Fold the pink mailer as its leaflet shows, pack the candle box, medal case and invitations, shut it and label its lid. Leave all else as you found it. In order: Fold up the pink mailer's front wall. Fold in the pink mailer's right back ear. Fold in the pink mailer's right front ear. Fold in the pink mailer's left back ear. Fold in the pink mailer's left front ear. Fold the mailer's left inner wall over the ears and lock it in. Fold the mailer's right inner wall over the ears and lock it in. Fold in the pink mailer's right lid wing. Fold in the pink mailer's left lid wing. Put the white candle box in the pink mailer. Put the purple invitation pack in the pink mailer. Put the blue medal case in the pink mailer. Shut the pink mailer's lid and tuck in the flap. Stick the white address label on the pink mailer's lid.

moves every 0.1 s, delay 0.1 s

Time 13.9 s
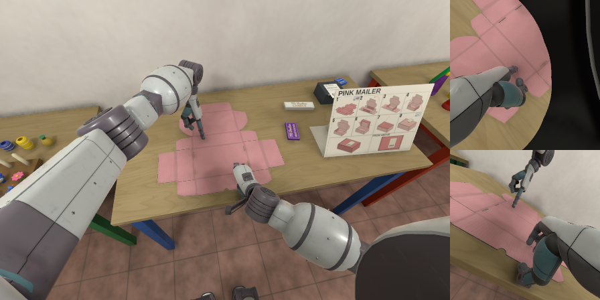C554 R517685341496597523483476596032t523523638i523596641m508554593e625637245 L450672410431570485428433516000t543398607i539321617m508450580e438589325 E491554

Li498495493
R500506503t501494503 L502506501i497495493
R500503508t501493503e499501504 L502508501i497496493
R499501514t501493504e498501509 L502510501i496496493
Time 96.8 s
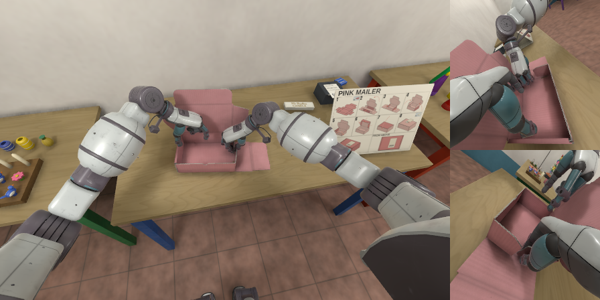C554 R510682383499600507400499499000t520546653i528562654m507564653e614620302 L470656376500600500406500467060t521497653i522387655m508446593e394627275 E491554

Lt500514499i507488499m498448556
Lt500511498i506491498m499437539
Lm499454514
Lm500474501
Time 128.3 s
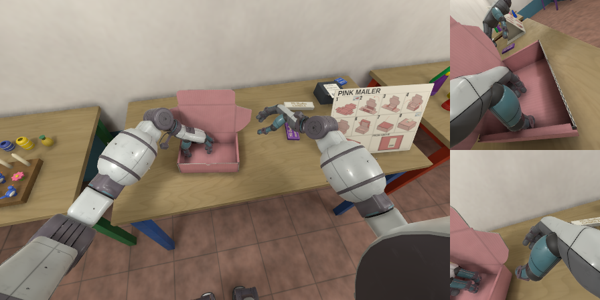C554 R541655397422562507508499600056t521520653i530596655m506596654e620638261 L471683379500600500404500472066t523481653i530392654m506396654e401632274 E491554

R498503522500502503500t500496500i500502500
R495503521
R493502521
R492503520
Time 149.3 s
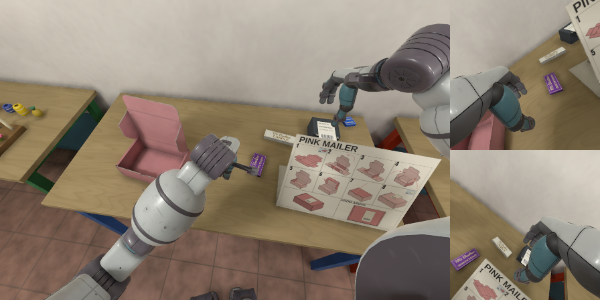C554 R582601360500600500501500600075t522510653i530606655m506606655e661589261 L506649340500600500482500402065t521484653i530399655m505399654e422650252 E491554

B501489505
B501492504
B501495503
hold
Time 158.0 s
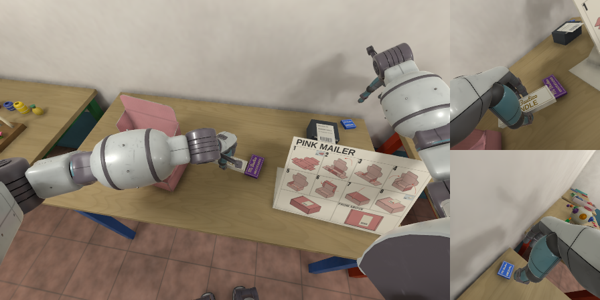C554 R661638419497598519599500515075t522510653i530606655m506606655e639605290 L502655349503600500466501406039t522473653i530413654m505412654e379597292 E491554

L447496461e453483455
L445497465e454478452
L441499477499500501500e455472451
L438500492e459467452
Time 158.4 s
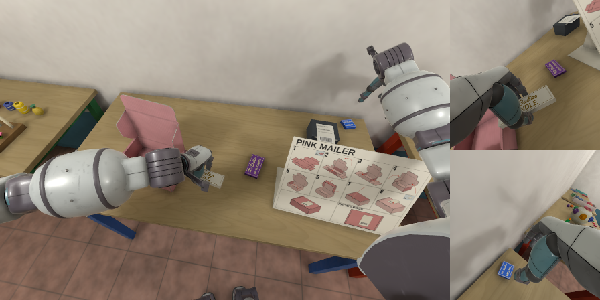C554 R661638419497598519599500515075t522510653i530606655m506606655e639605290 L480654333501600501467501406039t522473653i530413654m505412654e359591273 E491554

L437500506e466465457
L438501515e472467462
L440502519e478470467
L441502521e482472471
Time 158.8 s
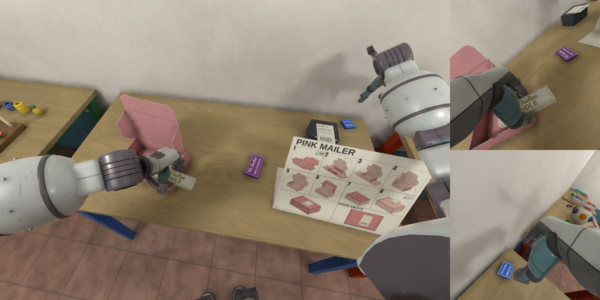C554 R661638419497598519599500515075t522510653i530606655m506606655e639605290 L454654333500600500467500406039t522473653i530413654m505412654e345577254 E491554

L443502524e487476477
L449504528499499499500e492483487
L466504539499499497500e499492506
L485509546499500496500
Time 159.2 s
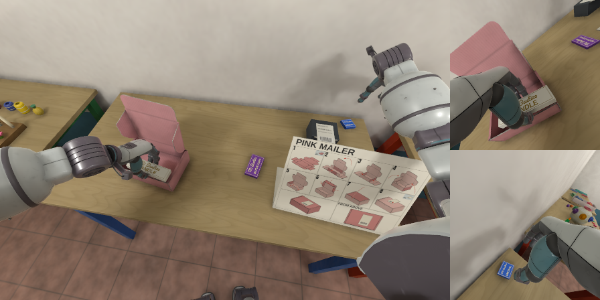C554 R661638419497598519599500515075t522510653i530606655m506606655e639605290 L430656344501600500467500406039t522473653i530413654m505412654e339567245 E491554

L497522540499500496500
L500535527
L500545511500500499500
L500546502
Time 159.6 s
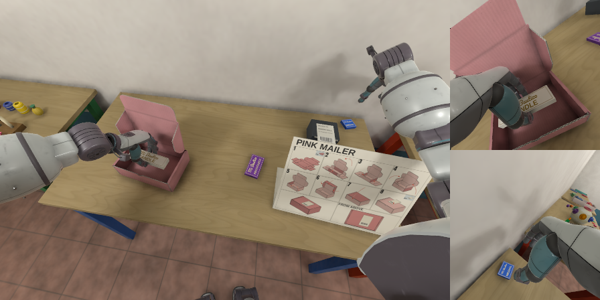C554 R661638418497598519599500515075t522510653i530606655m506606655e639605289 L426664359506600497467500406039t522473653i530413654m505412654e342571253 E491554

L500539498e508517505
L500529499
L501516500
hold
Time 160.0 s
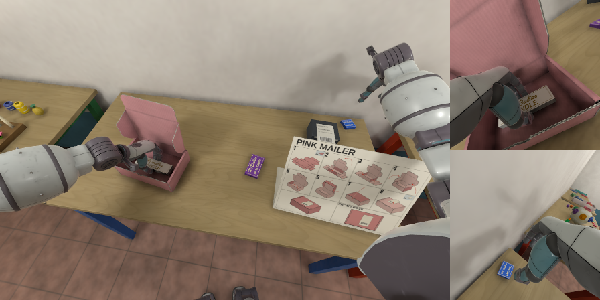C554 R661638419497598519599500515075t522510653i530606655m506606655e640605290 L427680360507600498467500406039t522473653i530413655m505412654e346578257 E491554

hold
hold
Lt501486498i499510498m501504500
Lt500495500i500503500m500501500
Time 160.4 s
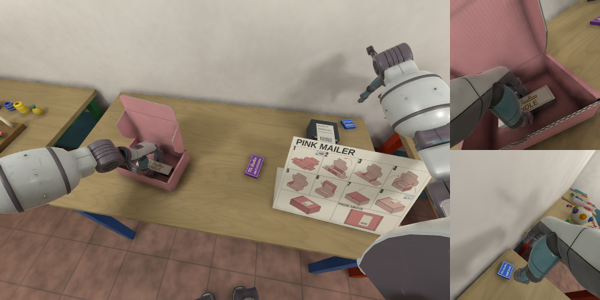C554 R661638419497598519599500515075t522510653i530606655m506606655e639605290 L427682360507600498467500406039t522473653i530414654m505413654e346579257 E491554

Lt500501500i500499500m500499500
hold
Li500499500m500499500
Lt500500499i500499500m500499500
Lt500502500i500497500m500497500
Lt500507500i500492500m500492500
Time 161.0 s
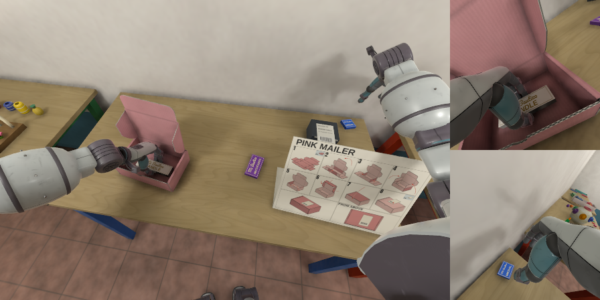C554 R661638419497598519599500515075t522510653i530606655m506606655e639605290 L427682360507600498467500406044t522475653i530411655m506411654e346579257 E491554

Lt500507500i500492500m500489500
Lt500504500m500490500
Lm500493501
hold
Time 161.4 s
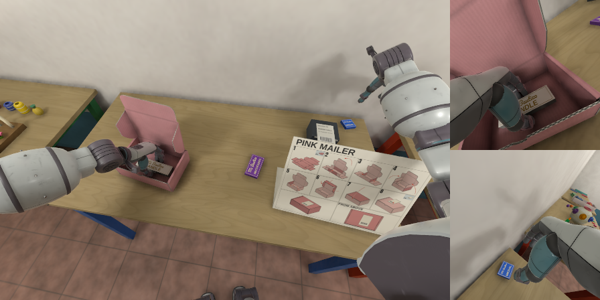C554 R661638419497598519599500515075t522510653i530606655m506606655e639605290 L427682360507600498467500406059t521481653i530403655m506401654e346579257 E491554

hold
hold
L501480499500500502500m500500501
L501458498501500504500
L500445497502500504500m500503500
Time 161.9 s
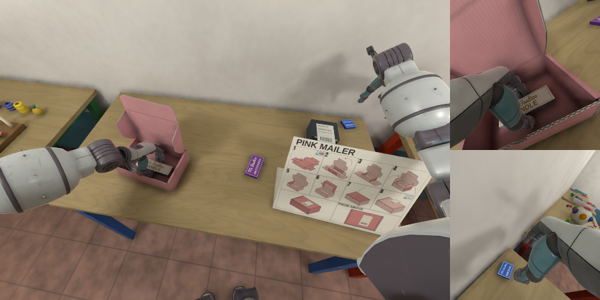C554 R661638419497598519599500515075t522510653i530606655m506606655e639605290 L427680359506600498467500406061t521481653i530403655m506398655e346578256 E491554

L501449490501500504500m500504499e489476490
L500460473e487477480
R500500500 L502472457500501501500e486481469
L516484452500506500500e490489475
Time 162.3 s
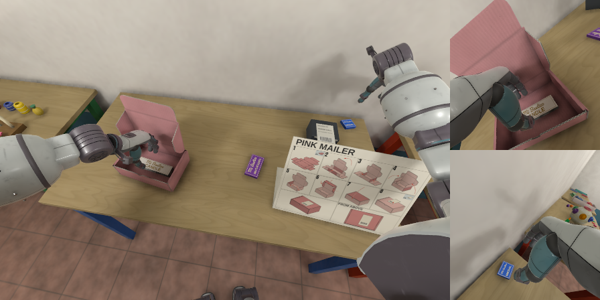C554 R661638419497598519599500515075t522510653i530606655m506606655e639605290 L426659355500600501467501405059t521481653i530403655m506402654e341569250 E491554

L534490458499512500500
L550494470499516500500
L559497480499518500500
L562499483499520500500e514513534
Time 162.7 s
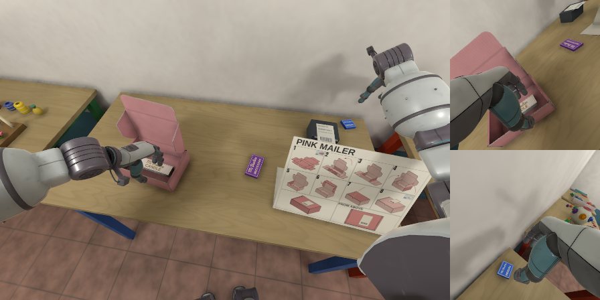C554 R661638419497598519599500515075t522510653i530606655m506606655e640605290 L439653337500600501454501411058t521481653i530403655m506402654e339567246 E491554

L562499483499520500500e516512538
L560498483500520500500e519512540
L561498484500520500500e523512543
L560499493500522500500e528510549
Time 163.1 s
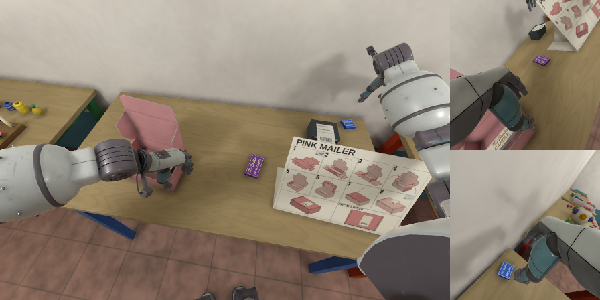C554 R661638419497598519599500515075t522510653i530606655m506606655e639605290 L465653330500600501431500428058t521481653i530403655m506402654e346573260 E491554

L558500504500523500500e533505555
L554502516500524500500e536498558
L550501525501525499500
L547500531501525499500
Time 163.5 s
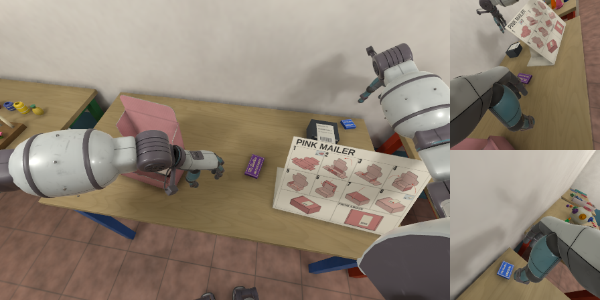C554 R661638419497598519599500515075t522510653i530606655m506606655e639605290 L489653330499600501411500455058t521481653i530403655m506402654e359576283 E491554

L546502531501525500500
L546502531502525500500
L546501531502525500500
L546502530502525500500
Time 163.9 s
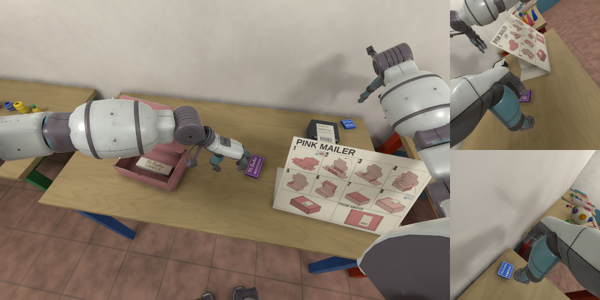C554 R661638419498598519599500515075t522510653i530606655m506606655e639605290 L509653343500600504400500490058t521481653i530403655m506402654e379571306 E491554

L546502530502525500500
L547502530502524500500e561510529
L544501528502523500500e560508525
L528500518501515500500
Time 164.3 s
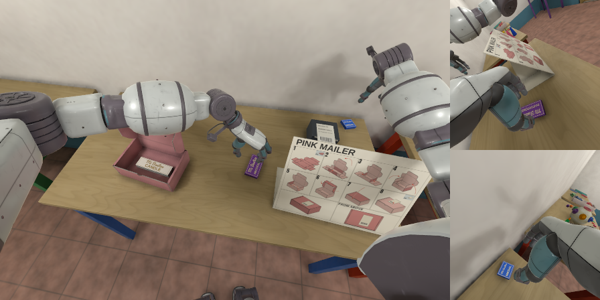C554 R661638419497598519599500515075t522510653i530606655m506606655e639605290 L529654356502600506404500526058t521481653i530403655m506402654e403574320 E491554

hold
hold
L497499499
hold
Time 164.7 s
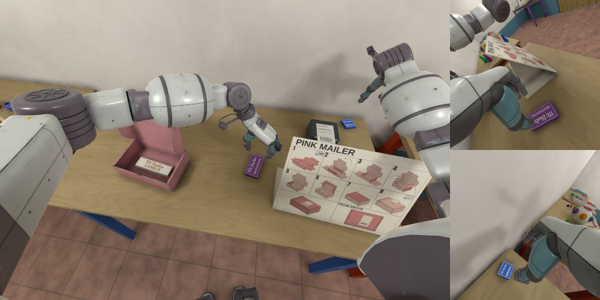C554 R661638419497598519599500515075t522510653i530606655m506606655e639605290 L536654360502600506408500539058t521481653i530403655m506402654e413575324 E491554

hold
hold
L501501500
L500500500
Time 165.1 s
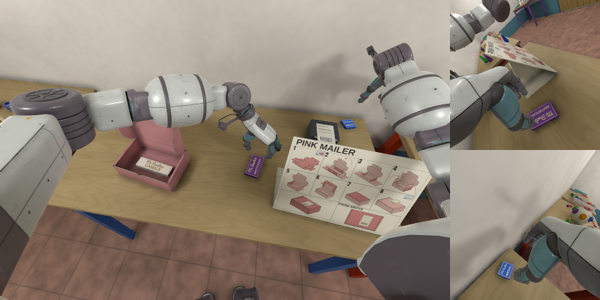C554 R661638419497598519599500515075t522510653i530606655m506606655e639605290 L536654360503600506408500539058t521481653i530403655m506402654e413575324 E491554

hold
hold
hold
Re506493499
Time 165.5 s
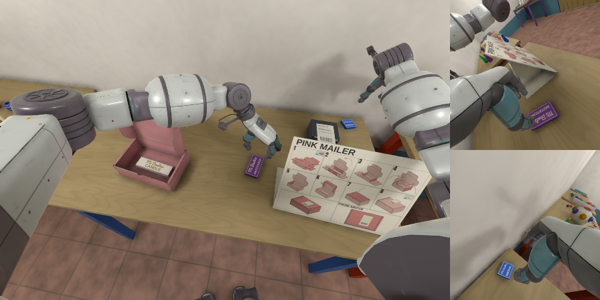C554 R661638419497598519599500515075t522510653i530606655m506606655e640605290 L536654361503600506408500539058t521481653i530403655m506402654e413575324 E491554

Re514482498
R500499500e519475498 L500500500
Re520472498
Re518473499
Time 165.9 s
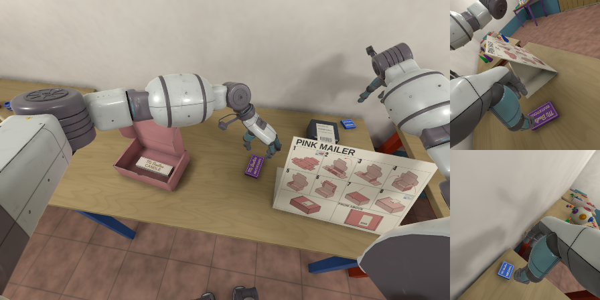C554 R661638419498598519599499515075t522510653i530606655m506606655e644599289 L536654361503600506408500539058t521481653i530403655m506402654e413575324 E491554

Re516472499
Re515473500
Re513474501
Re511475501
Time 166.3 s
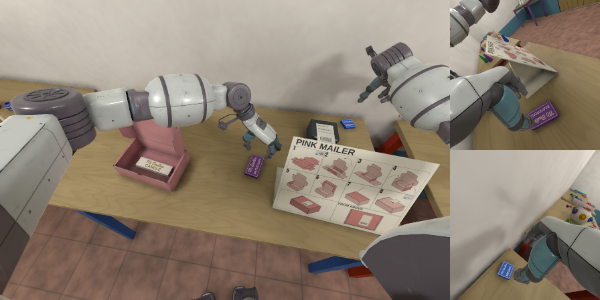C554 R661638419498598519599499515075t522510653i530606655m506606655e651588289 L536654361503600506408500539058t521481653i530403655m506402654e413575324 E491554

Re510474501
Re509476502
Re507479502
Re506479502
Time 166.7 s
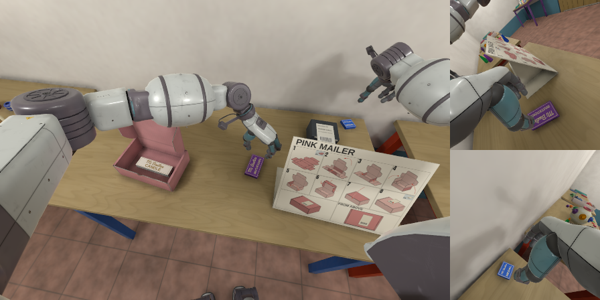C554 R660638419498598519599499515075t522510653i530606655m506606655e655577290 L536655361503600506408500539058t521481653i530403655m506402654e413575324 E491554

R501497501e505478502
Re504481503
Re504482503
Re503482503
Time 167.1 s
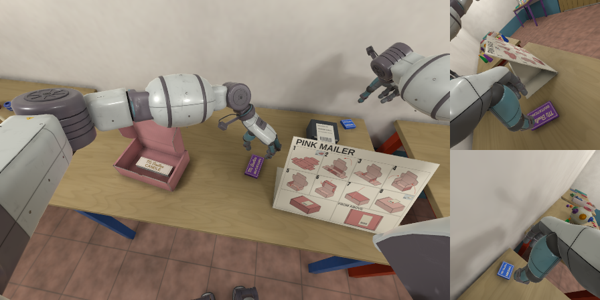C554 R661638419498598519599499515075t522510653i530606655m506606655e657569291 L536655361503600506408500539058t521481653i530403655m506402654e413575324 E491554

R500500500e503482502
R500500500500500501500e502484503
R500501499e501490502
hold
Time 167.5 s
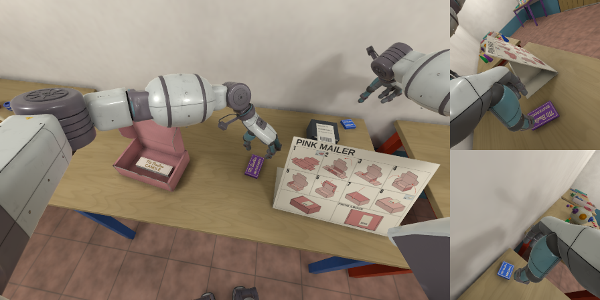C554 R661638419497598519599500515075t522510653i530606655m506606655e658562293 L536655361503600506408500539058t521481653i530403655m506402654e413575324 E491554

hold
hold
hold
R501521505499500500500 L500511501t500501500i499499500m500499500
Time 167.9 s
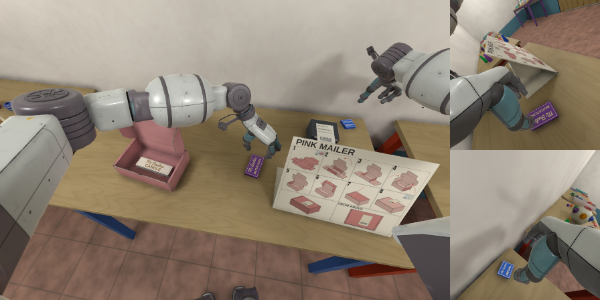C554 R661638419497598519599500515075t522510653i530606655m506606655e658561293 L536655361503600506408500539058t521481653i530403655m506402654e413575324 E491554

R501543510498500500500 L500523501499500501500t500505500i499495500m500495500
R500557512497499499500 L501531501497500501500t500508500i500492500m500492500
R501554514498499499500 L501527503498500501500t500509500i500492500m500492500e510513499
R501552512498500499500 L501527502498500501500e510512499
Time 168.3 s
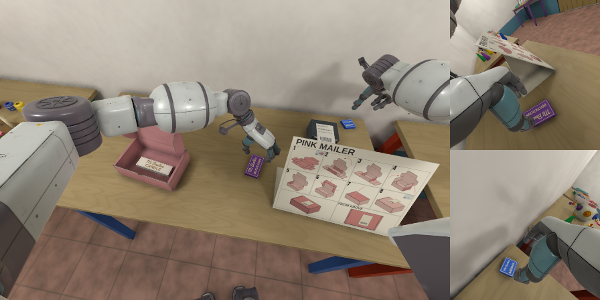C554 R661652422497599516599500516075t522510653i530606655m506606655e654567298 L536663361502600504408500539067t521485653i530398655m505398654e416580323 E491554

R500549509499500499500 L500527500e510514498
R500541505 L500528499499500500500e509516496
R501533502 L500526501e508514496
R501529500 L500527500
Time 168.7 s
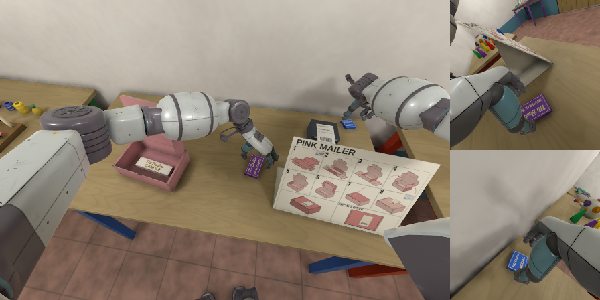C554 R661672425497599514599500516075t522510653i530606655m506606655e645577305 L536674361501600502408500539077t521491653i530393655m505393654e420586322 E491554

R499528499500500500500 L500527499
R500516500 L500517500
hold
R500501500
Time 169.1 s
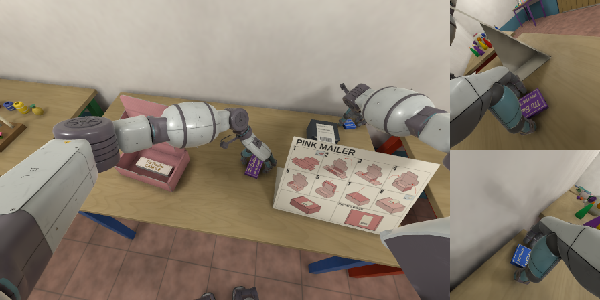C554 R661682426498599514599500516075t522510653i530606655m506606655e641582307 L537683361502600501408501539077t521491653i530394655m505393654e422592320 E491554

R500502500 Li500499500
hold
Li500498500
Rt500505500i499496500m500497500 L499504501t500494500i500504500m500503500
R500499501t500506500i499495500m500495500 L499501501i500506500m500505500
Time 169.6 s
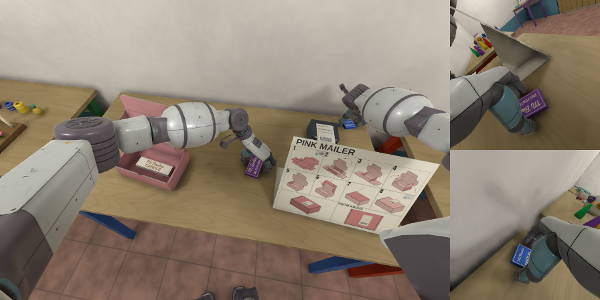C554 R661683426498599514599500516075t522510653i530606655m506606655e641582308 L537683361502600501408501539078t521491653i530394654m505393654e423592320 E491554

R500498501t500506500i500495500 L500500501
Rt500504500i500495500m500495500 Lt500494500m500505500
Rt499504500i500495500m500495500 Lt500495500i500505500m500505500
Ri500495500m500495500 Lt500496500i500505500m500505500
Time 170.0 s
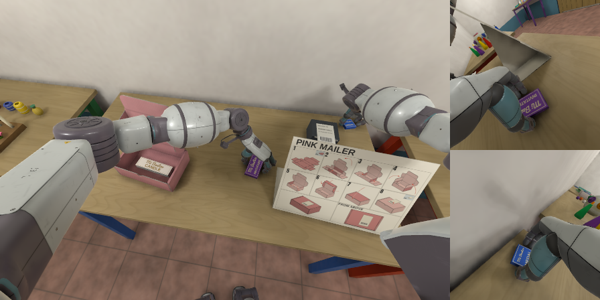C554 R661682426498599514599500516062t522517653i530599655m506600655e641582307 L537683361502600501408501539066t521485653i530397654m506399654e422592320 E491554

Rt500503500i500495500m500495500 Lt500496500i500505500m500505500
Rt500504500i500495500m500495500 Lt500496500i500505500m500505500
Rt500504500i500495500m500495500 L499501500i500505500m500505500
Rt500499500i500495500m500495500 Lt500501500i500505500m500499500
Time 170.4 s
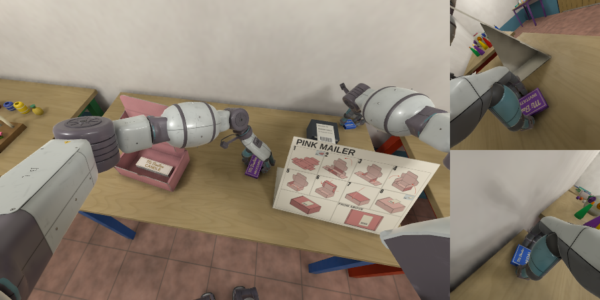C554 R661682426498599514599500516053t521520654i530593655m506594655e641582307 L537683361501600502408501539058t521481653i530401654m506405654e422591320 E491554

Rt500503500i500498500m500499500 Li500505500m500499500
Rt501511498i500495499m500498499 Li500505500
Rt501519497i500492498m500497498 Li500505500
Rt501519497i500490498m500495498 Li500505500
Rt501518497i500488498m500493499 Li500505500
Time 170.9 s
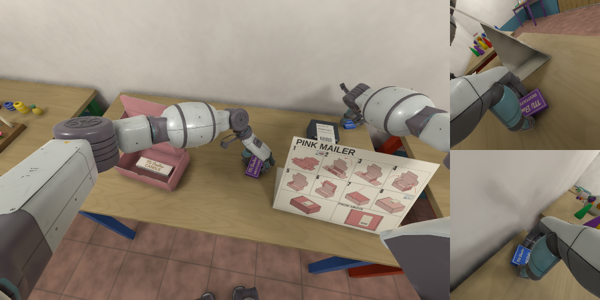C554 R661682426498599514599500516050t522522653i530591655m506592654e641582307 L537683361502600502408501539057t521482653i530405655m505404654e422591320 E491554

Rm500493499 Lt500497500i500502500m500501500
Lt501490499i500505499m500503499
R501501500 Lt501483498i500510498m500505499
Lt501482498i499512498m500506499
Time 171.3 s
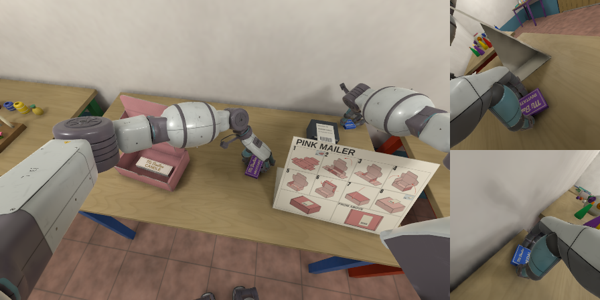C554 R661682426498599514599500516048t521522653i530591654m506592655e641582307 L537683361502600502408501539054t521480653i530406655m505405654e422591320 E491554

Lt501483498i499513498m500507499
Li500514498
hold
R500498500e502495501 L499498501i500513498m501506499
R500485498 L499482501
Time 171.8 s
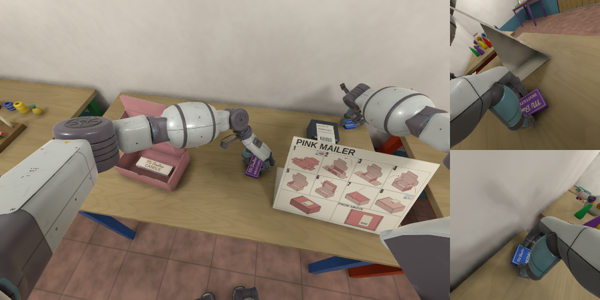C554 R661682426498599514599500516048t521522653i530591654m506592655e641582307 L537683361502600502408501539052t521479653i530407654m505406654e422592320 E491554

R499470497 L499464500e490477508
R499462495t501516497i500491498m500492498 L497452498500498500500e485469508
R499463494t500508498i500494499m500494499 L492455492499496500500
R498465495t499490503i500505502m500502501 L480465485499489500500
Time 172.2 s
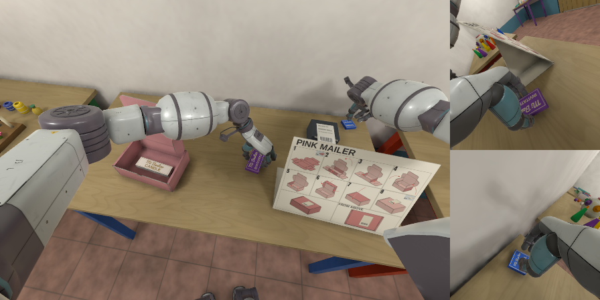C554 R661672424498599515599500516023t523539650i530579652m506585653e646576304 L536670361501600502407500538052t521479653i530407654m506406654e418583322 E491554

R498477498t499492504i500504503m500500502 L481481488500490500500
Rt499496503i500501502m500498502
Rt500504500i500496500 L500501499499500500500
R502502501t500506500i500494500m500495500
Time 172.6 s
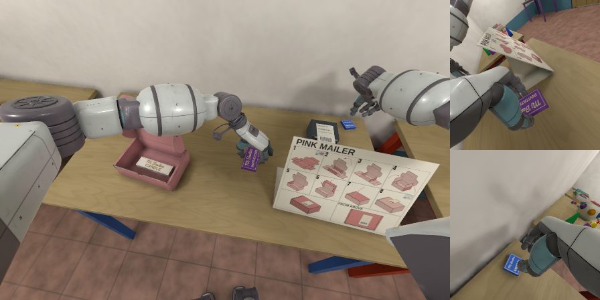C554 R661662423498599514599500516029t522534653i530582655m506584655e650572302 L530661357501600502404500528052t521479653i530407654m506406654e408577321 E491554

Rt500505500i500495500m500494500
Rt500504500i500495500m500494500
Rt500504500i500494500m500494500
Rt500504500i500494500m500494500 L499500500
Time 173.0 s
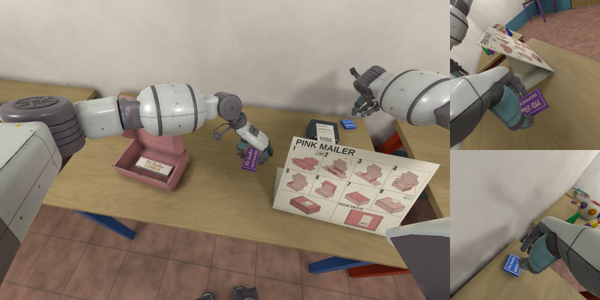C554 R660662423498599514599500516015t522540653i530575655m506576655e649572301 L530661357500600502404500528052t521479653i530407654m506406654e407577321 E491554

Rt500504500i500494500m500494500
Rt500505500i500494500m500494500
Rt499505500i500495500m500494500
Rt499498500i500505500m500504500 L494499496500497500500
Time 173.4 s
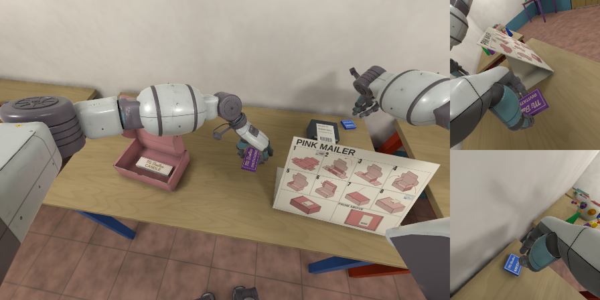C554 R661662423498599514599500516003t522545653i530568655m506569655e650572301 L530661357501600502404500528052t521479653i530407654m506406654e407578321 E491554

R500500500t500493500i500512500m500509499 L476496485500488500500
R500501501499500500500t500489500i500516501m500513500 L459494474500479500500
R499501501t500489500i500512500m500512500 L451493468500475499500e437482470
R498501501499501500500t500489500i500510499m500511500 L451493466499474499500
